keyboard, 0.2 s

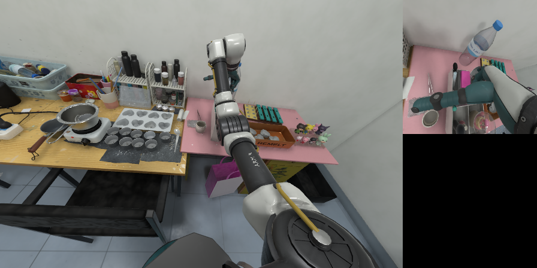R 153 327 635, -14 98 -14, 55 20 81, 96, tips 95 -23 82, 20 42 63, 5 136 116, -12 104 122, -21 37 55. Base. Head -38 36. Camera 543, 10 72 69, 99 -13 0

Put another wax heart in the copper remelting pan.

> d41 f3 w2 e8 j1 x1 middle -1 0 0
